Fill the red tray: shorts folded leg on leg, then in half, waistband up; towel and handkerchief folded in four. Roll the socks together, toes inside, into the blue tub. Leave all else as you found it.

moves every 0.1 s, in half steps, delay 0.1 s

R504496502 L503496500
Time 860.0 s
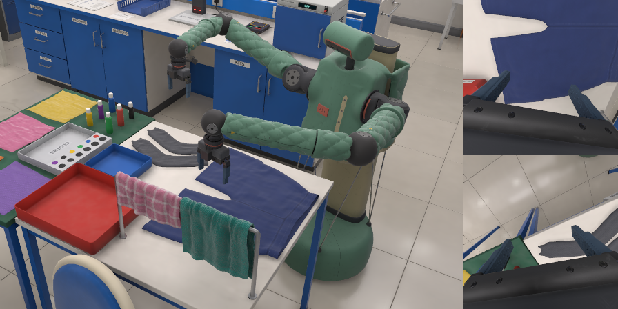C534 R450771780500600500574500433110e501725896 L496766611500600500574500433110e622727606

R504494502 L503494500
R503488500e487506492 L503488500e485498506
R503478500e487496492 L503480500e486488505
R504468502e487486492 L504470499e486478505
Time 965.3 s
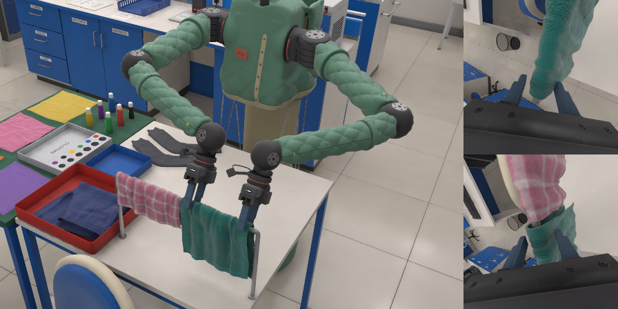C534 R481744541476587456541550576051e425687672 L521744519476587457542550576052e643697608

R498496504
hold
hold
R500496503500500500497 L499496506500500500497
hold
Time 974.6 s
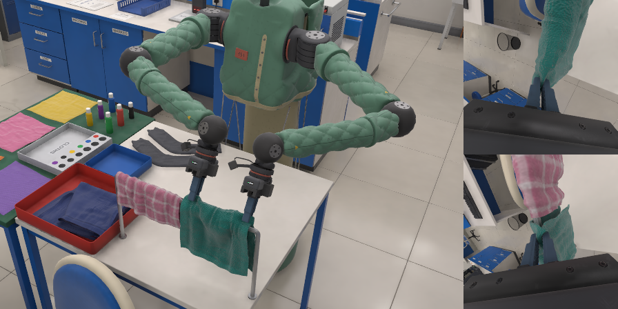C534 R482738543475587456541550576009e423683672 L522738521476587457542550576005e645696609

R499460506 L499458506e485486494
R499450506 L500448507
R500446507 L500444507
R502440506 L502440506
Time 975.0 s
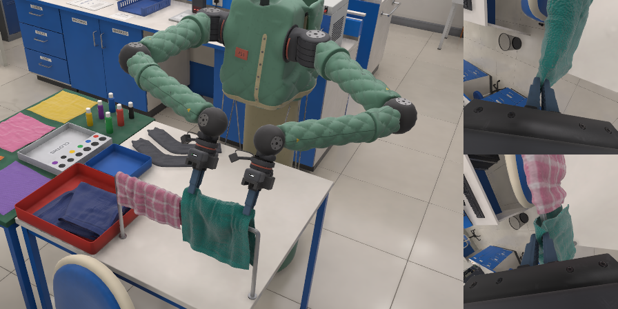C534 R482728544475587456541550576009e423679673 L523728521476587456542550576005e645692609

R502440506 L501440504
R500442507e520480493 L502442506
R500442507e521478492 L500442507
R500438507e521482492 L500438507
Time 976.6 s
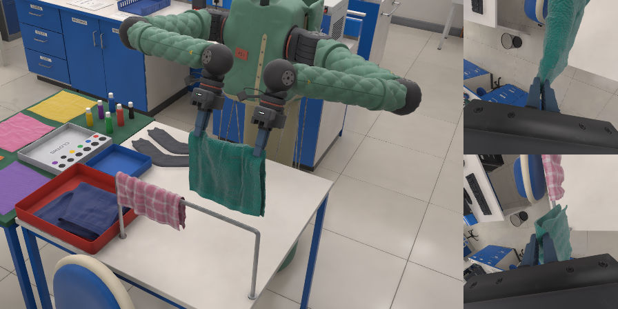C534 R487686553479590461544544578009e425656676 L528686530479590461544544578005e645675610

R505480514502500499500 L505482514503500498500
R503488510 L502488509
hold
hold
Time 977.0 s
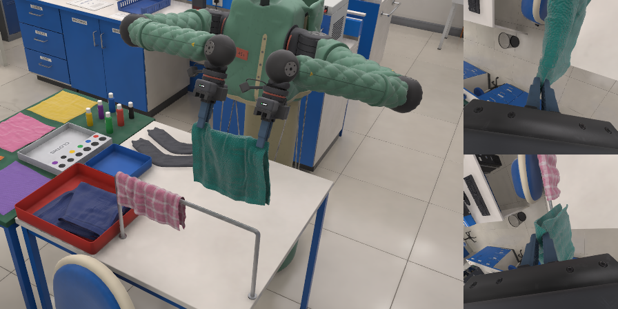C534 R488682555479590463544543579009e425655676 L529683532480591463544542579005e645674610

hold
hold
hold
hold
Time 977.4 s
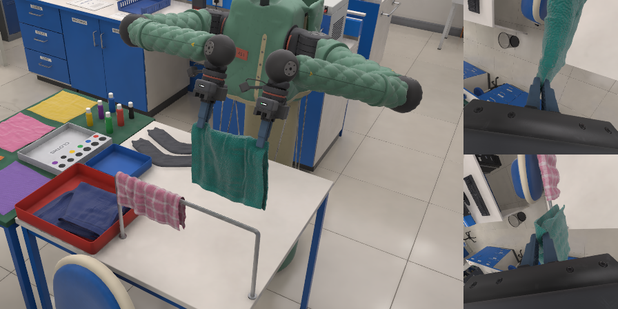C534 R488682555479590463544543579009e425655676 L529683532480591463544542579005e645674610

hold
hold
hold
hold
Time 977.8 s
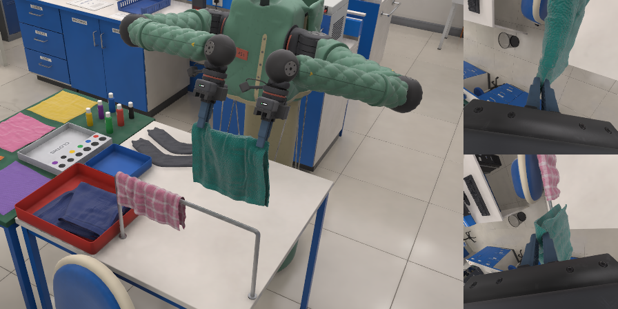C534 R488682555479590463544543579009e425655676 L529683532480591463544542579005e645674610

hold
hold
hold
hold
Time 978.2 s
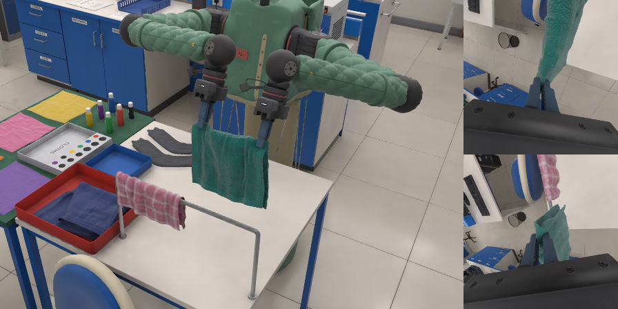C534 R488682555479590463544543579009e425655676 L529683532480591463544542579005e645674610

hold
hold
hold
hold
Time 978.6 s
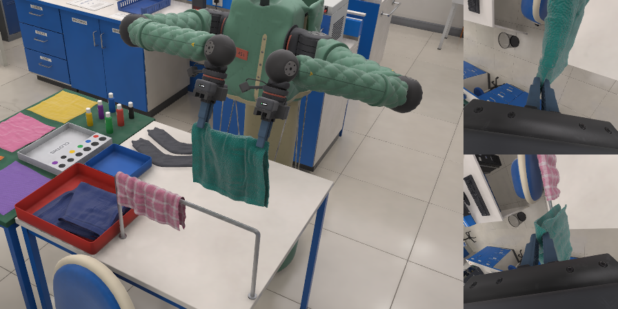C534 R488682555479590463544543579009e425655676 L529683532480591463544542579005e645674610

hold
hold
hold
hold
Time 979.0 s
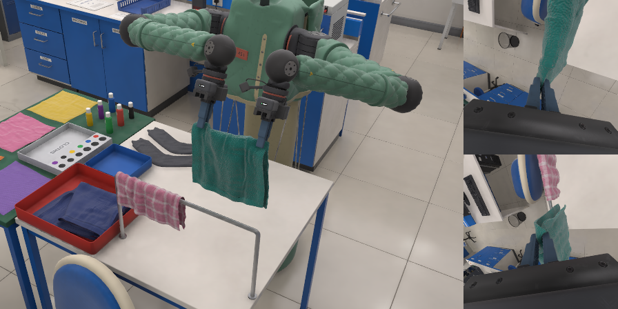C534 R488682555479590463544543579009e425655676 L529683532480591463544542579005e645674610

hold
hold
hold
hold
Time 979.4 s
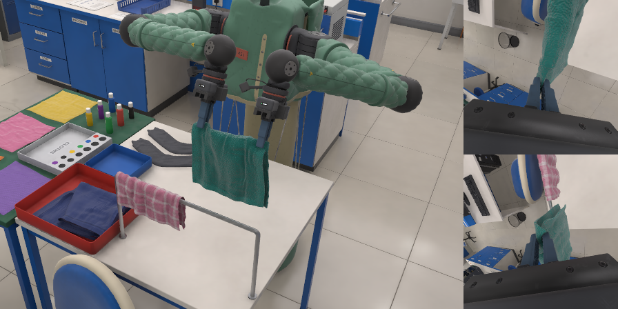C534 R488682555479590463544543579009e425655676 L529683532480591463544542579005e645674610

hold
hold
hold
hold
hold
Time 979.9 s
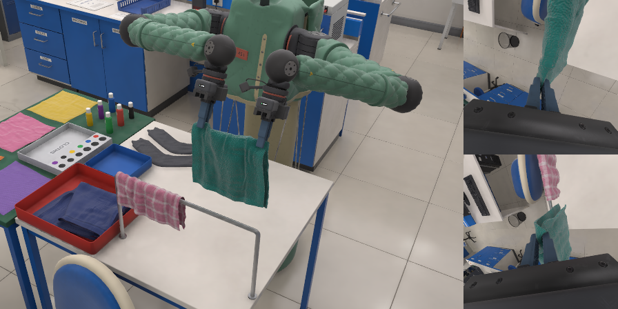C534 R488683555479590463544543579009e425655676 L529683532480591463544542579005e645674610

hold
R498498504 L499498506
R497504510 L497502510
R495510516502500499500 L494510515
R491520524 L489520523
R487528530502500499500e487522500 L487530530502500499500
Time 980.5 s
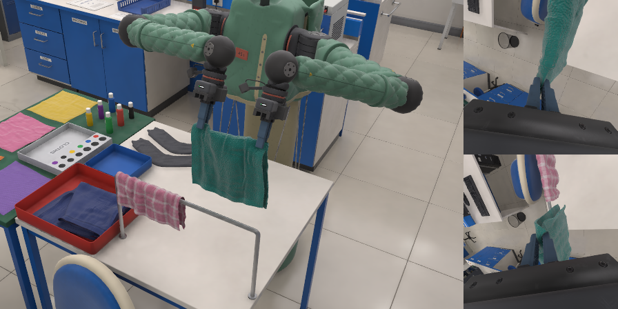C534 R488685556480591463544542579009e422657677 L528685534480591463544542579005e646675610

R485538536503500498500e480528503 L485538536503500498500
R484544539e476532505 L484542539
R483550540503500498500 L483548540504500499500
R481550539 L481548539
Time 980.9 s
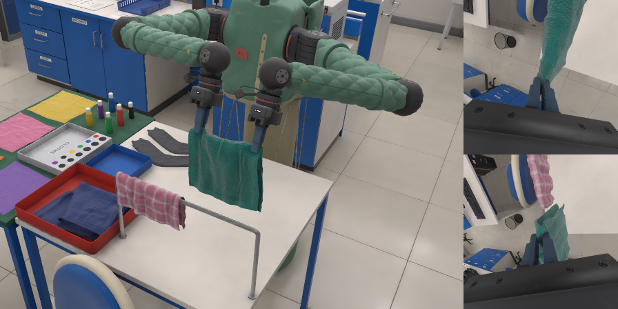C534 R484694563481591465545540580009e414662681 L525694541481591464544541580005e647679610

R481550534503498498500 L479548535504500499500
R481550534 L481550534e484518492
R478548531502500499500 L480548530502500499500e484516492
R478548531503500500500 L478548531502500499500e484518492
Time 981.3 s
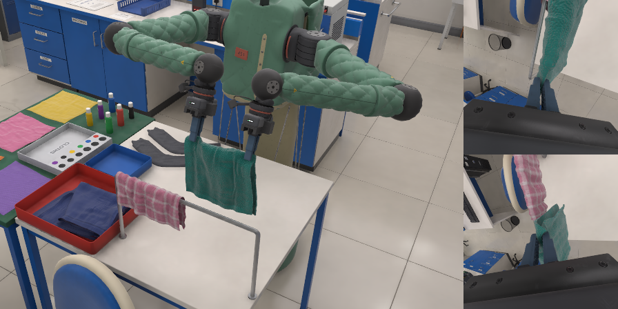C534 R480707571482592466544538581009e406668685 L521707548481592466545539581005e647682610

R476550528 L476548528
R473554527502500499500e478534511 L473552527
R471550524e480534510 L471550524
R469552525e478540511 L469554525
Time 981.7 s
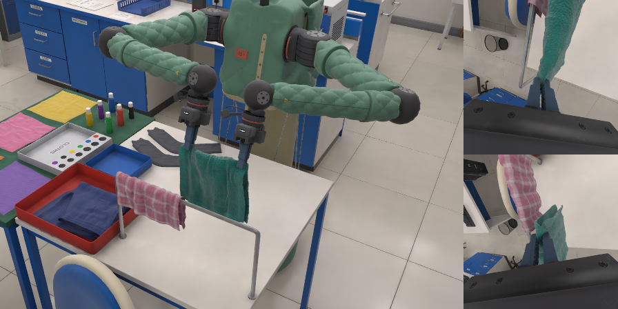C534 R474718576482593467545537581009e400674689 L515718553481592467545538581005e645686609

R469556525e478540514 L469554525
R468552524 L471552524
R472554523 L472554523
R474552522 L472554523
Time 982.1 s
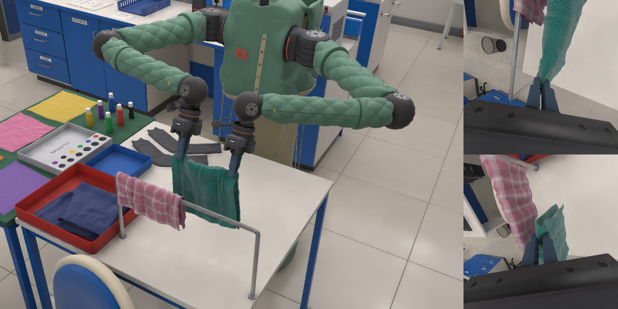C534 R469729580483593467545537582009e394680694 L510729557482592467545538581005e642691608

R479554523 L477554522
R481556522 L483554520e477526492
R487554520 L489552518e481524494
R494554519 L494554519e488526497
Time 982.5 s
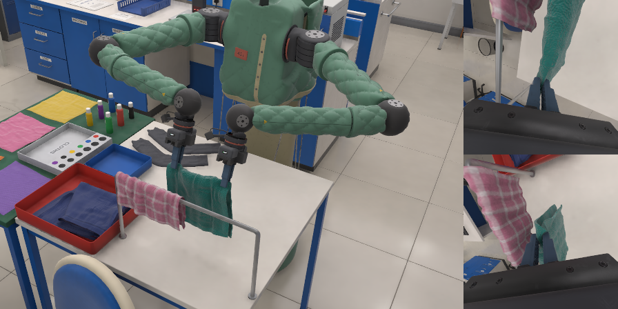C534 R464743585483593467545537582009e390687697 L505743562482592467545538581005e639696607

R501556524 L499558523e492532499
R506556528 L505556526e498530501
R508554531 L508552531e500530503
R511550532 L511550532e502526503
